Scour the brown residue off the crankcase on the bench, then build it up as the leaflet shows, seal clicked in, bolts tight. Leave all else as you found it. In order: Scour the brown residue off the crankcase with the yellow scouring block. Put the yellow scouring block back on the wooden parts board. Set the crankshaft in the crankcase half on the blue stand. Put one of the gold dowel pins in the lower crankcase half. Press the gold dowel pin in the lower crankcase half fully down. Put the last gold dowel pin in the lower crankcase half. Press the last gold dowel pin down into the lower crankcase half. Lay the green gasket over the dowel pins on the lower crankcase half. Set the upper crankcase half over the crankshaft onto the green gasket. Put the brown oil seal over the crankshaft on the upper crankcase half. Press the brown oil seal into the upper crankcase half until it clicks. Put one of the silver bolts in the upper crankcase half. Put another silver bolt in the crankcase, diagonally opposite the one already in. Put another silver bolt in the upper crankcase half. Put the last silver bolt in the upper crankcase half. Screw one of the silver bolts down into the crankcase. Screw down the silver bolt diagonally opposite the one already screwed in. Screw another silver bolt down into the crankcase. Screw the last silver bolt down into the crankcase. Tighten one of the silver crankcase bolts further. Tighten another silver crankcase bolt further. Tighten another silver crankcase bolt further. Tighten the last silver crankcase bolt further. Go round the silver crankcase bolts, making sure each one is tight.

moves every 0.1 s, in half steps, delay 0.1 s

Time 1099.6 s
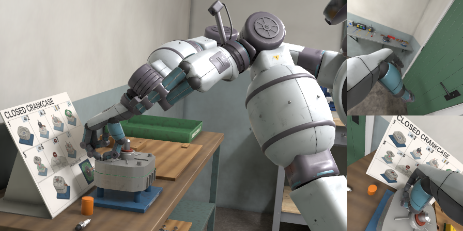C510 R453600629500600500403500525000t524543633i527568635m509554580e537519720 L490537503422561513514496599068t521502653i521382655m509446593e584596475

R502502499500526500500
R502502499500512500500
hold
R500502500502500499500
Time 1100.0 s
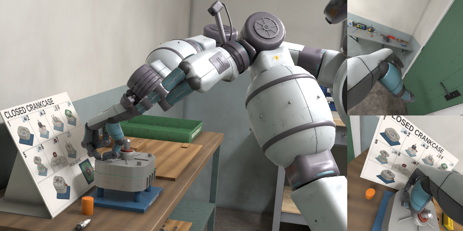C510 R454600629500600500408500540000t523544633i527568635m509556578e536518716 L490538503422561513514496599068t521502653i521382655m509446593e584596475

hold
hold
R502502499500518500500
R503502501500532500500
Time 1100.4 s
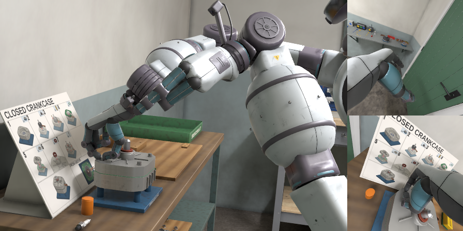C510 R454600629500600500408500540000t523544633i527568635m509556578e536518715 L490537503422561513514496599068t521502653i521382655m509446593e584596475

R502502499500528500500
R502502499
hold
hold
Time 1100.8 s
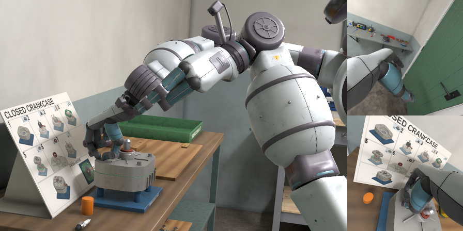C510 R454600629500600500416500554000t522544633i527568635m509556578e534519712 L490537503422561513514496599068t521502653i521382655m509446593e584596475

R502502499500518500500
R502502499500534500500e489502467
R502502499502528499500
R502502499502512499500
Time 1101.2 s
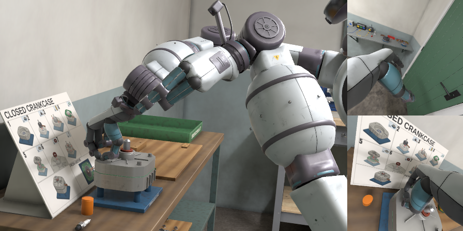C510 R454600629500600500422500563000t522544633i527568635m509556578e533520709 L490537503422561513514496599068t521502653i521382655m509446593e584596475

hold
hold
hold
R502502499500518500500
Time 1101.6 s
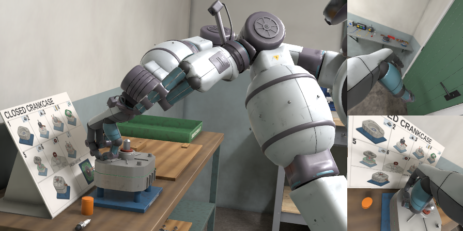C510 R454600629500600500425500567000t522544633i527568636m509556578e533519707 L490537503422561513514496599068t521502653i521382655m509446593e584596475

R502502499500534500500
R502502499500528500500
Rt507517491
hold
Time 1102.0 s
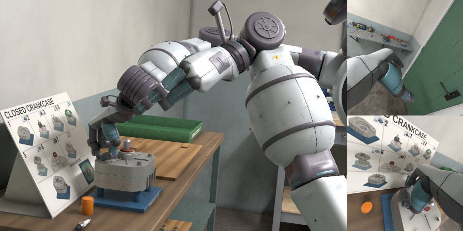C510 R454600629500600500436500577000t521544633i527569636m509556578e531521704 L490537503422561513514496599068t521502653i521382655m509446593e584596475

hold
R499504498500518500500e495500478
R499504498502534499500
R499504498502528499500
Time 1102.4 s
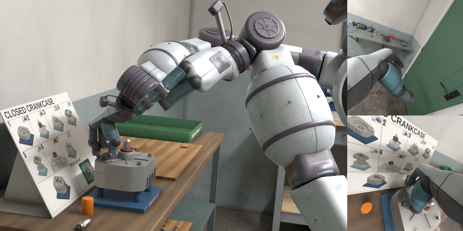C510 R454600630500600500440500580000t522544633i527568635m509556578e531521702 L490537504422561513514496599068t521502653i521382655m509446593e584596475

hold
R497504499500504500500
hold
hold
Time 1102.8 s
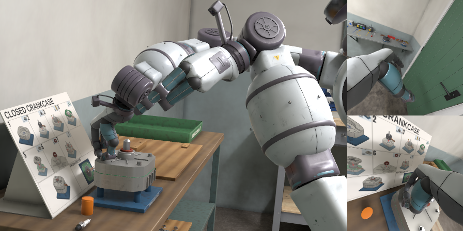C510 R455600630500600500450500587000t522544633i527568635m509556578e530522699 L490537503422561513514496599068t521502653i521382655m509446593e584596475

R496504497500518500500t507518490i503485491
R498504497500532500500
R498504497502528499500
R496504497
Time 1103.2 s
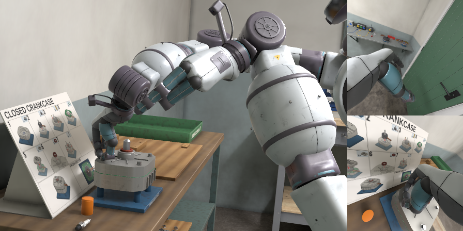C510 R455600629500600500460500592000t522544633i528568635m509556578e530523696 L490537503421561513514496599068t521502653i521382655m509446593e584596475

hold
hold
R498502501
hold
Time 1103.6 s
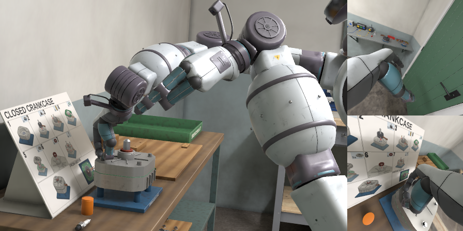C510 R455600629500600500465500594000t522544633i529568635m509556578e529524695 L490537503421561513514496599068t521502653i521382655m509446593e584596475

Rt509518490
hold
R500500500
hold
hold
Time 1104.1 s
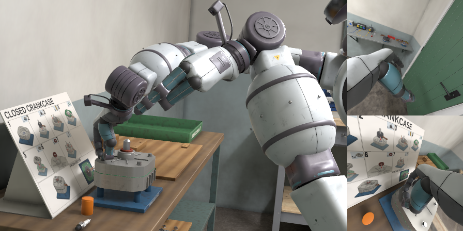C510 R455599630500600500465500594000t523544633i529568635m509556578e529524695 L490537503422561513514496599068t521502653i521382655m509446593e584596475

hold
Rt507517490
Rt503508496i500493496
Rt500499500i500499500
Ri500501500
Rt500499500
Rt500499500i500502500
Rt500498500i500502500
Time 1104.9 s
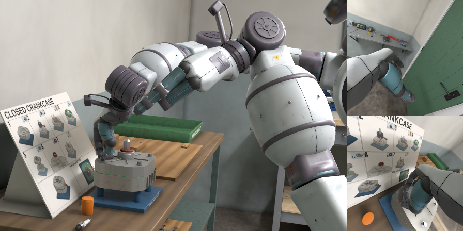C510 R455599629500600500465500594000t523543633i529570635m509556578e529524695 L490537503422561513514496599068t521502653i521382655m509446593e584596475

Rt501494500i500507500m500500501
Rt501491500i498510500m500499507
Rt501494500i498508500m500498509
Rt500499500i498504500m500498509
Rt500502500m500500507
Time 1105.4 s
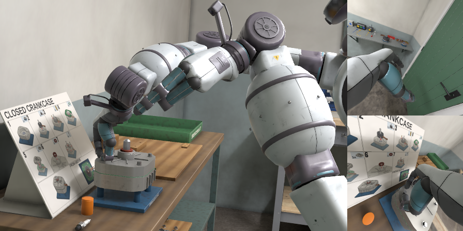C510 R455600629501600500465500594011t524535633i527579635m509555584e529524695 L490537503422561513514496599068t521502653i521382655m509446593e584596475

Rm500500505
R497500499
R495502498m499500502
hold
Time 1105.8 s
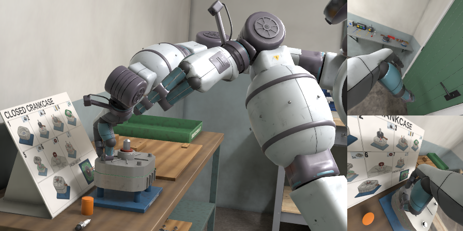C510 R455599629501600500465500594010t524537633i526580635m509554592e529524695 L490537503422561513514496599068t521502653i521382655m509446593e584596475

Rm500500501
hold
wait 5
R501478502
R501452502
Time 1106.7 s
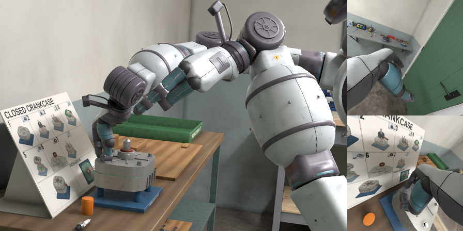C510 R454600629501600500465500594009t524537633i526580635m509554593e529524694 L490537503422561513514496599068t521502653i521382655m509446593e584596475

R502428508
R502424512500498500500e510456517
R501444513500484500500e513456527
R500472512500470500500
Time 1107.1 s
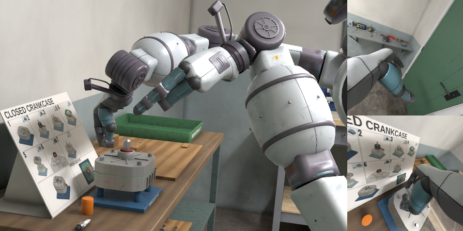C510 R455588631500600500464500593009t524537633i526580635m509554593e530518697 L490537503422561513514496599068t521502653i521382655m509446593e584596475

R501492511500460500500
R502496512500460500500
R502494512498460501500
R502494512498460501500
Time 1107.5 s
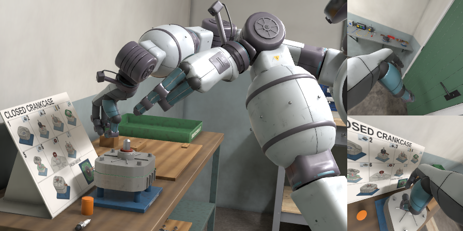C510 R455584633500600501443499582009t524537633i526580635m509554593e533513705 L490538503422561513514496599068t521502653i521382655m509446593e585596475

R503498514498460501500e519488551
R502498515498462501500
R503498517500462500500
R503502517499460498500
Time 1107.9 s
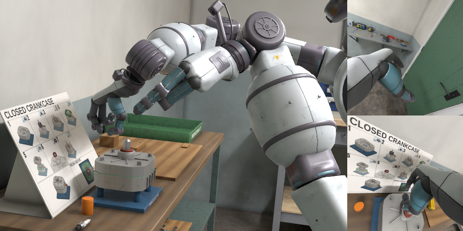C510 R455583636499600501422499563009t524537633i526580635m509554593e537511715 L490537503421560513514496599068t521502653i521382655m509446593e585596475

R502500515497460499500
R500500516498462501500
R503500517498462501500e524504551
R503500517498460501500e526504552
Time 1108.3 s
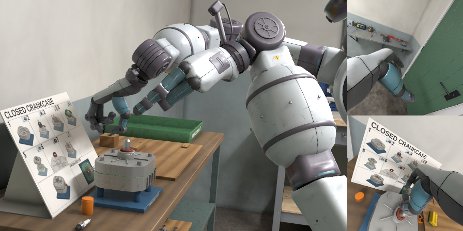C510 R456583639500600501408500539009t524537633i526580635m509554593e541512726 L490537503422561513514496599068t521502653i521382655m509446593e585596475

R503500517498460501500e525508548
R500490516498460501500e528500546
R504506519499462498500
R500496516498462501500
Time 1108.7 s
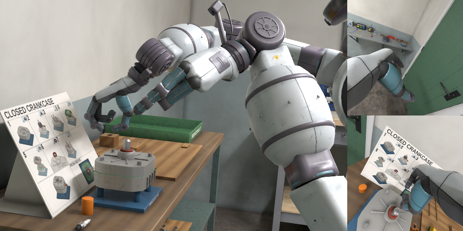C510 R456583642500600501401499512009t524537633i526580635m509554593e546514735 L490538503422561513514496599068t521502653i521382655m509446593e584596475

R504512516499460498500
R503502517499460498500
R503498517497460499500e520510532
R503500517498462501500e518512529
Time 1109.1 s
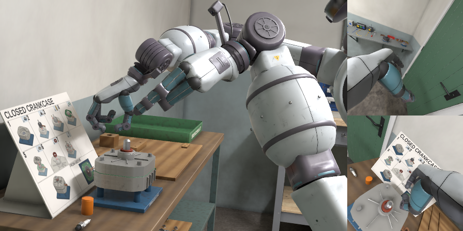C510 R457583645499600501401499487009t524537633i526580635m509554593e551516743 L490537503422561513514496599068t521502653i521382655m509446593e585596475

R503502517498462501500e516514525
R499494514498460501500
R503506517499460498500
R502506515499460498500
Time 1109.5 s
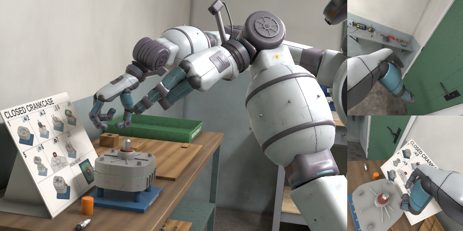C510 R457582648499600500409499458009t524537633i526580635m509554593e554518748 L490537503422561513514496599068t521502653i521382655m509446593e584596475

R501504513500462500500
R501504513500462500500
R502504512500462500500e499524503
R501506511499462498500e498526501
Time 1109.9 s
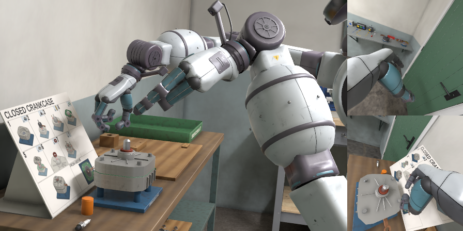C510 R457583651499600500424499435009t524537633i526580635m509554593e556524751 L490537503422561513514496599068t521502653i521382655m509446593e584596475

R500506509499464498500e496524497
R501512506499470498500
R500516509500480500500
R502532512500490500500
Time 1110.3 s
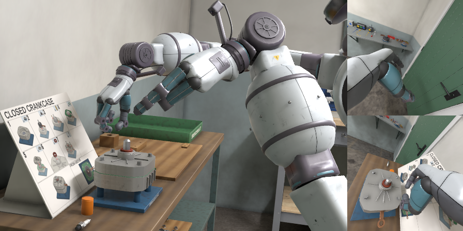C510 R458585653500600499443499418009t524537633i526580635m509554593e555528751 L490537503422561513514496599068t521502653i521382655m509446593e584596475

R502542512
R501548506
R498546501
R499538498e495512496
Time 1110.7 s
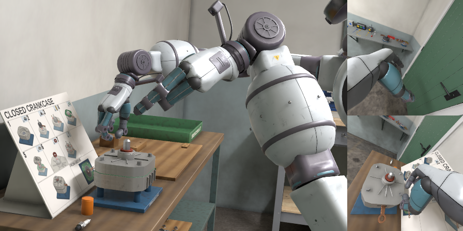C510 R458592655500600499447499415009t524537633i526580635m509554593e556534751 L490537503422561513514496599068t521502653i521382655m509446593e584596475

R500524500
hold
hold
hold
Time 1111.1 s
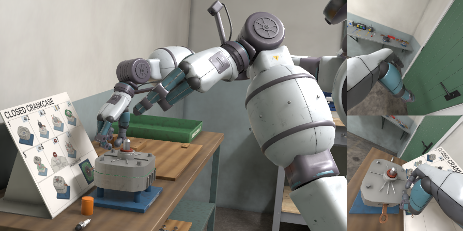C510 R458598655500600500447499415009t524537633i526580635m509554593e555536751 L490537503422561513514496599068t521502653i521382655m509446593e584596475

hold
R499502498
R499506498502498499500
R499512498
R500512500
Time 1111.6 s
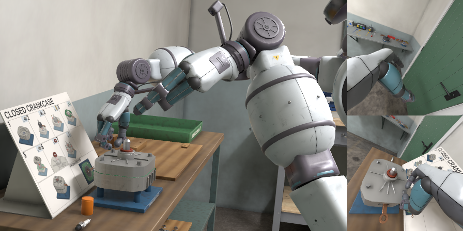C510 R458598655500600500447500415009t524537633i526580635m509554593e555536751 L490537503422561513514496599068t521502653i521382655m509446593e584596475

R500512500
R500508500
R500510500
R500508500
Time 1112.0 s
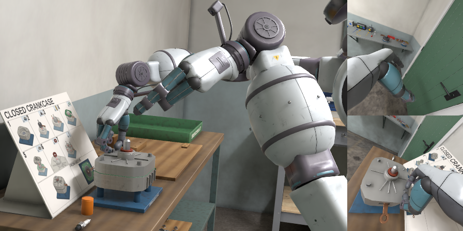C510 R458600655500600500447500415009t524537633i526580635m509554593e555537751 L490537503422561513514496599068t521502653i521382655m509446593e584596475

hold
hold
R501506502
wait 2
R501502502
R501498502
R501496502
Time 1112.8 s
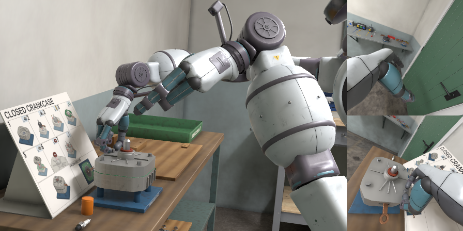C510 R458601655500600500447500415009t524537633i526580635m509554593e555538750 L490537503422561513514496599068t521502653i521382655m509446593e584596475

hold
hold
hold
R498500497
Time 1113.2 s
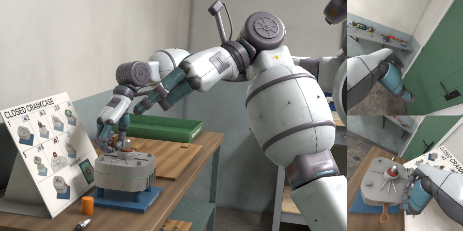C510 R458600655500600500447500415009t524537633i526580635m509554593e555537751 L490537503422561513514496599068t521502653i521382655m509446593e584596475

R498500492
hold
hold
hold
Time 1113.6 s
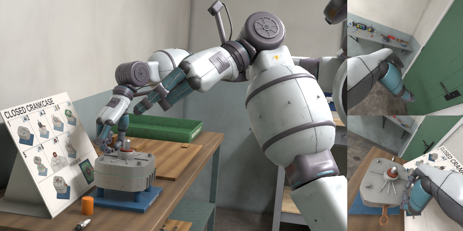C510 R458600654500600500447500415009t524537633i526580635m509554593e554537750 L490537503422561513514496599068t521502653i521382655m509446593e584596475

R501500502500502500500t500501500i500498500
R499500503t500504500i500495500
R498500501498502501500
R500500500498502501500t500504500i500495500
R500500500500502500500i500495500
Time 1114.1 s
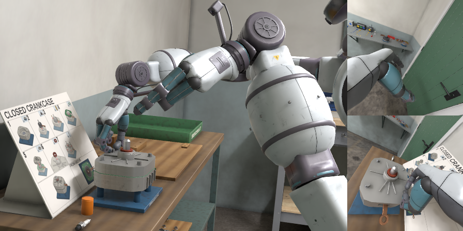C510 R457600654500600500446500416005t524540633i526576635m509554593e555537750 L490537503422561513514496599068t521502653i521382655m509446593e584596475

R501500502500504500500t500502500i500495500
R500500500500518500500t500503500i501495500
R501500502500530500500t500504500i500500499e508470510
R501498502500524500500t500499500i500499500
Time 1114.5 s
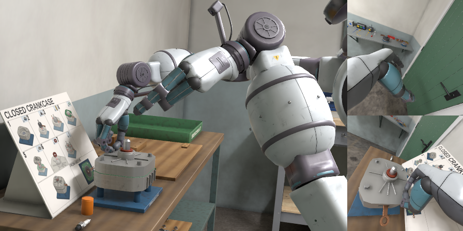C510 R457600654500600500442500419000t524543633i527571636m509554593e555537751 L490537503422561513514496599068t521502653i521382655m509446593e584596475

Rt501505497i501493497m500500498
R500500500500502500500t502511494i503486493m500499496
Rt503516491i504483489
Ri503484490m500500496
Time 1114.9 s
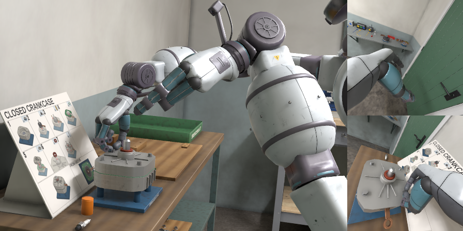C510 R457600654500600500433500426000t524545632i527570636m509554591e556533752 L490537503422561513514496599068t521502653i521382655m509446593e584596475

R502502499500508500500t502517492i503483490m500500496
R503502501500524500500m500500496
R503502501500528500500m500500496
R502502499500518500500t505516492m500500496
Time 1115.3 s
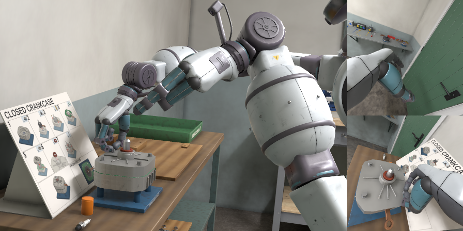C510 R457600654500600500428500431000t522545632i529569635m509553586e556532752 L490537503422561513514496599068t521502653i521382655m509446593e584596475

hold
Rm500500496
R502504499
R502504499500502500500
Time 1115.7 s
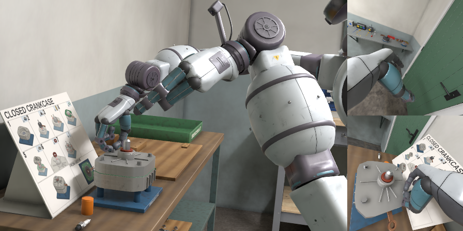C510 R457600655500600499423500437000t522546633i529569636m509554582e556531752 L490537503422561513514496599068t521502653i521382655m509446593e584596475

R502504499500516500500m500502499
R502504499500528500500e498482497
R502504499500524500500
hold
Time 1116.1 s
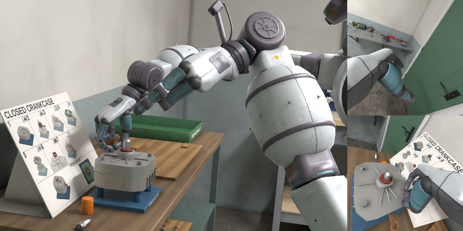C510 R458600655500600499418499442000t522546633i529569636m509555579e556529752 L490537503422561513514496599068t521502653i521382655m509446593e584596475

hold
R502504499502500499500
hold
hold
